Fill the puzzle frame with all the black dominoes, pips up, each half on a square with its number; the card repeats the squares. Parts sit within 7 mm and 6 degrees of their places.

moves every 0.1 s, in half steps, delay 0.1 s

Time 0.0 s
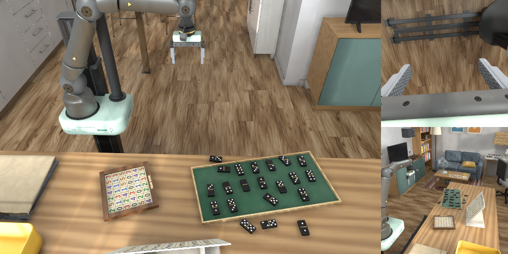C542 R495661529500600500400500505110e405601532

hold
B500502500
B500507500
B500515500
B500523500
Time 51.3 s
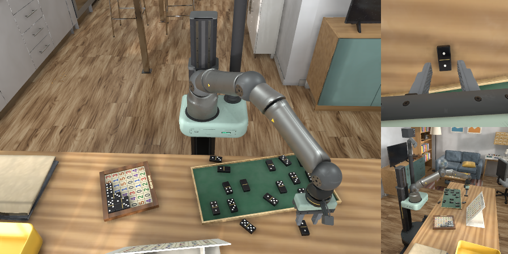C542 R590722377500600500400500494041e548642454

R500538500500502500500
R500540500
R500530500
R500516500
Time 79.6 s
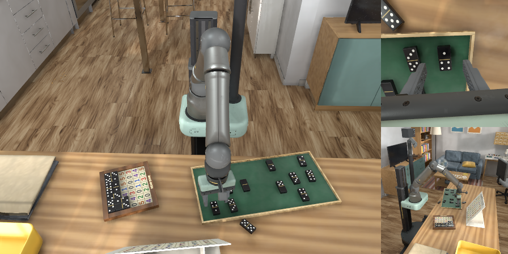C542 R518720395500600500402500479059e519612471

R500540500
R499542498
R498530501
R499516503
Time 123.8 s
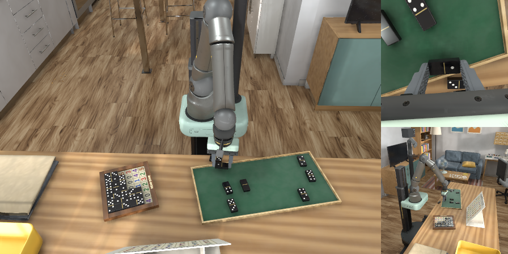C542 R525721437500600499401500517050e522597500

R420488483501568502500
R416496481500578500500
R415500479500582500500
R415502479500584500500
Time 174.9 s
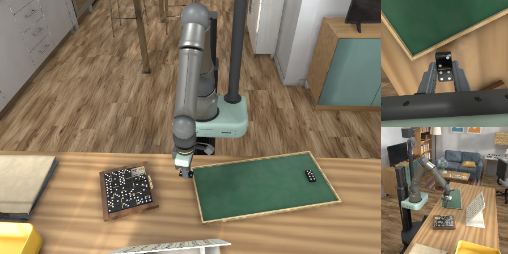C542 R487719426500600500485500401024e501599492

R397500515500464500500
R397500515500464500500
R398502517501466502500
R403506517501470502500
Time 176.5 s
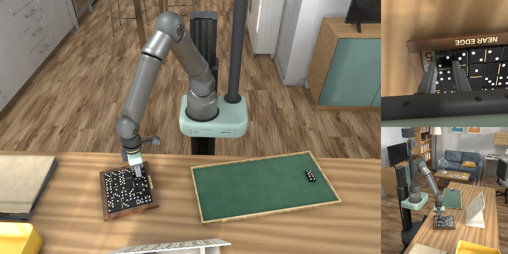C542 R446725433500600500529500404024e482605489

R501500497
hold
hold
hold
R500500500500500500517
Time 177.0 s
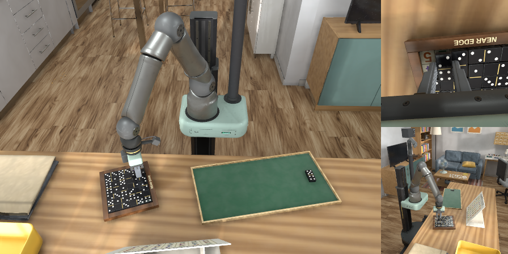C542 R446725433500600500529500404024e482605489

hold
hold
hold
R500492500
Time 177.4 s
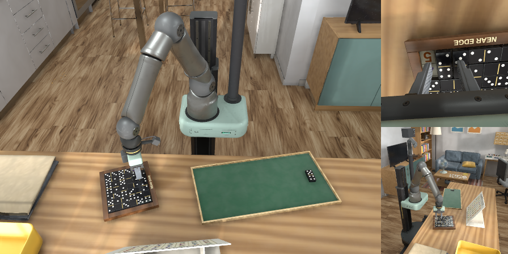C542 R446725433500600500529500404041e482605489

R502472499e517490509
R521462499500502500500
R554464500500508500500
R579474499500518500500
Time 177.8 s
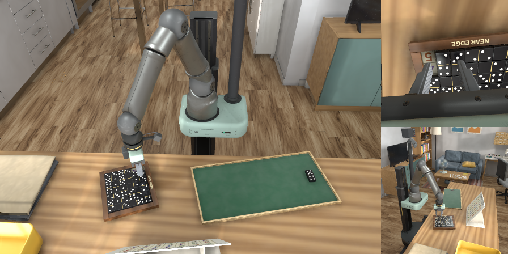C542 R450719432500600500528500404041e485603491

R597486498500526500500
R604496498500530500500
R605500500500532500500
R605502500500534500500
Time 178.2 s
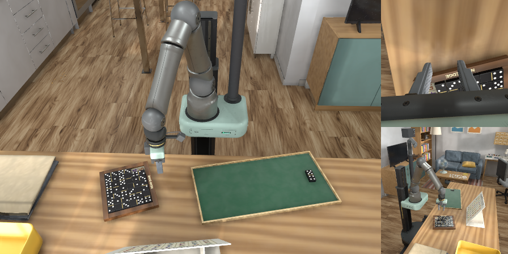C542 R471717432500600499508499400041e495599495

R604500498502536499500
R602500499502534499500
R602500499500534500500
R604500498500536500500
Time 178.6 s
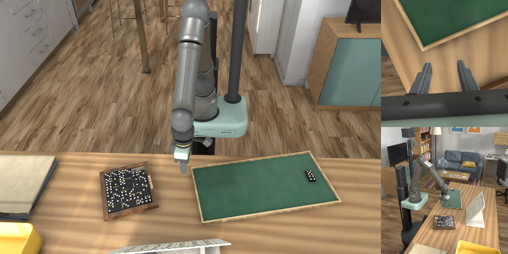C542 R497717431499600500478500402041e506597498

R604500498499536498500
R604500498499534498500
R604500498502534499500
R604500498502536499500
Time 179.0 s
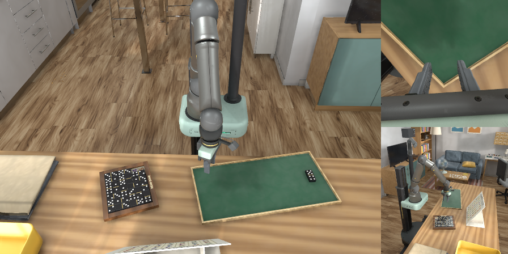C542 R521717431500600500453500412041e513597497

R604500498500536500500
R604500498499534498500
R604502498499534498500
R605500500500536500500
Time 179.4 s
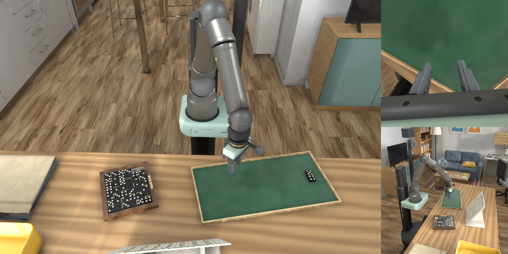C542 R541717430500600500433500426041e518598495

R605500500500536500500
R604500498499534498500
R604500498499534498500
R604500498502536499500
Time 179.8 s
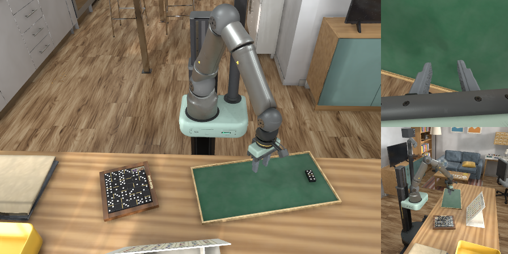C542 R564717430500600500416499446041e528601492

R604500498502536499500
R604500498499534498500
R605502500499534498500
R602504499500532500500e563530492
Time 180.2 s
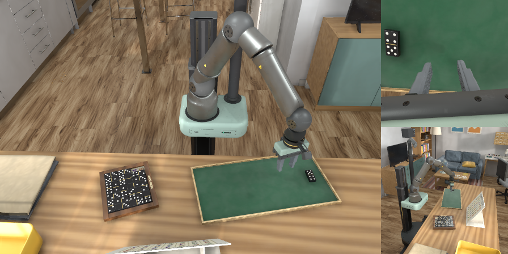C542 R588717430500600500404500471041e539606488

R597504498500528500500e564534494
R583508499499522498500
R562516498499516498500
R539516500500510500500
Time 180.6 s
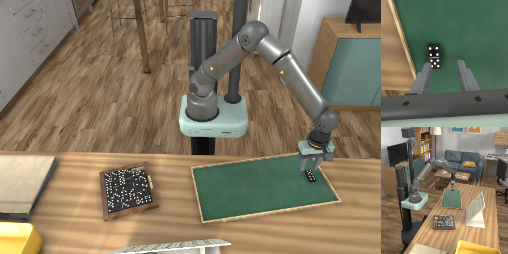C542 R607718429500600500400500491041e553613486

hold
hold
hold
hold
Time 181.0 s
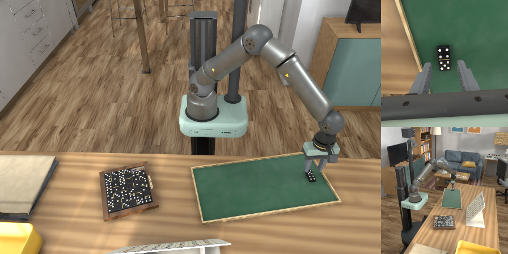C542 R611720429500600500400500494041e556616485

R500520500
R499538498
R499540498
R500528500
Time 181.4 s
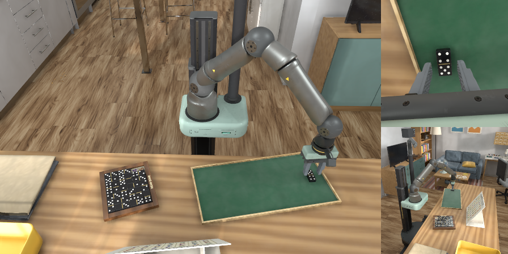C542 R611725429500600500400500493041e557617484

R500516500
R500506500
hold
hold
R500500500500500500475
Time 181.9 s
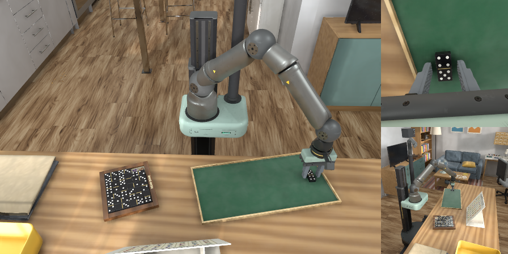C542 R611728429500600500400500493041e558619483

hold
hold
hold
R500490500
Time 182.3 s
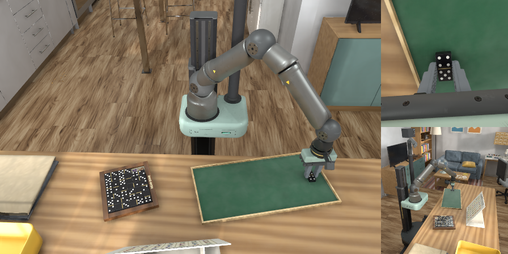C542 R611728429500600500400500493024e558619483

R498470501
R479458501500504500500
R450458502500508500500
R420470504500512500500
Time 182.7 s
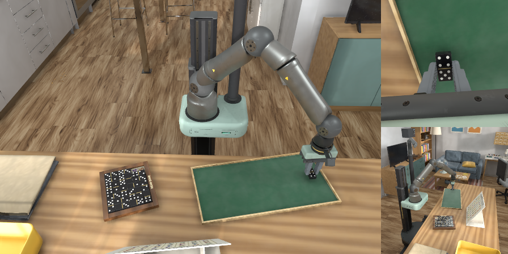C542 R607722429500600500400500495024e554614486

R403484505500518500500
R398496505500522500500
R395498507501524502500
R394500506501526502500
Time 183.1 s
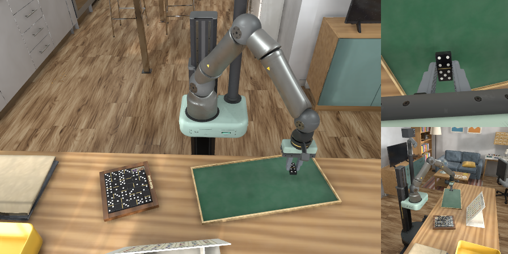C542 R589719430500600500400500507024e545607490

R394500506500526500500
R394500506500526500500
R394498506500526500500
R395500505501526502500
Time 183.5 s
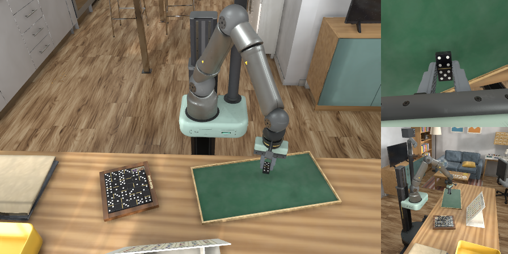C542 R565719432500600500404500527024e534602494

R394500506501526502500
R395500505500526500500
R394500506500526500500
R395500507501524502500
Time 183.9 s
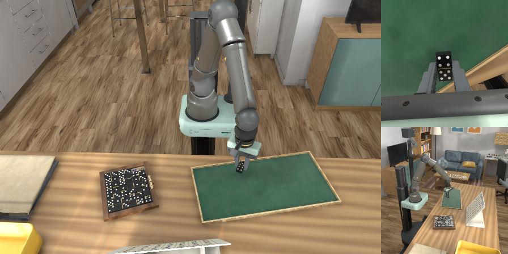C542 R542718433500600500411501546024e525598498

R395500507501524502500
R395500505500526500500
R394500506500526500500
R394500506501526502500
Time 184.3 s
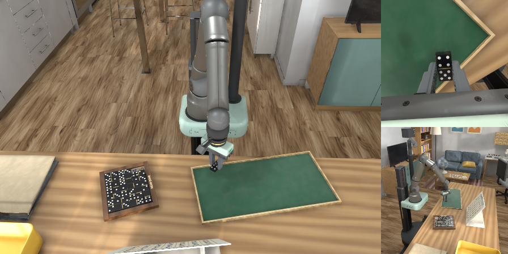C542 R515719435501600500424501564024e517597500

R394500506501526502500
R395500505500526500500
R394500506498526501500
R396500506499526503500
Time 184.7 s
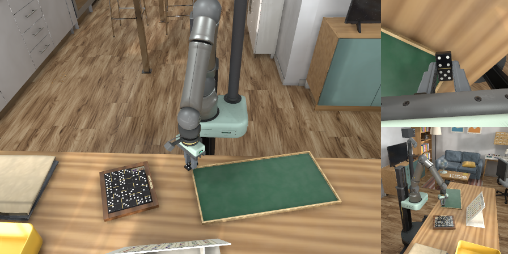C542 R494718436501600500436500577024e513597498

R395500505501526502500
R394500506500524500500
R394500506500524500500
R396502506500524500500
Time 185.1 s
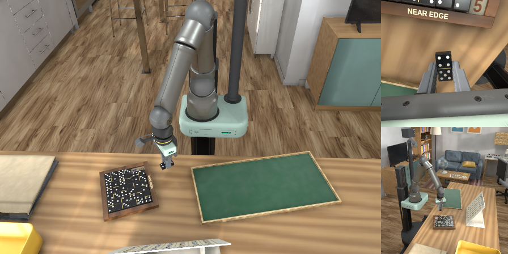C542 R468719438500600500455500589024e505599492

R401506506500522500500
R414510505499518503500e474520464
R438518502499512503500e479520466
R463516501500506500500
